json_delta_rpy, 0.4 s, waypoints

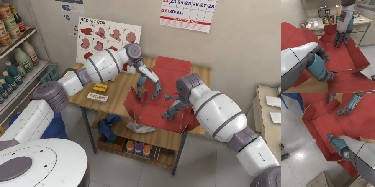R 666 -284 896, -54 -29 -79, 70 35 -62, 34, tips 72 128 92, 37 174 124, 6 190 126. L 837 -78 891, -41 4 -91, -21 97 13, 48, tips 21 -24 153, 30 -92 154, 6 -93 154. Base. Camera 75 -253 1720, 67 18 -72, 28 -96 2

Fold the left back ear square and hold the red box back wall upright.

{"right": {"position": {"x": -2.5, "y": -2.6, "z": -9.4}, "rotation": {"roll": -1.7, "pitch": 5.0, "yaw": 0.1}, "grip": 0.26, "thumb": {"thumb_x": 0.6, "thumb_y": -0.3, "thumb_z": 0.1}, "index": {"index_x": 0.0, "index_y": 3.3, "index_z": -4.1}, "middle": {"middle_x": 0.8, "middle_y": -6.2, "middle_z": 6.8}}, "left": {"position": {"x": 1.6, "y": -0.8, "z": -1.0}, "rotation": {"roll": -0.9, "pitch": 0.4, "yaw": -0.2}, "grip": 0.30, "thumb": {"thumb_x": 0.1, "thumb_y": -6.0, "thumb_z": 0.1}, "index": {"index_x": 0.0, "index_y": 6.8, "index_z": 0.0}, "middle": {"middle_x": 0.0, "middle_y": 6.7, "middle_z": 0.0}}, "base": {"forward": -0.2, "left": -0.3, "turn_left": 0.0}}
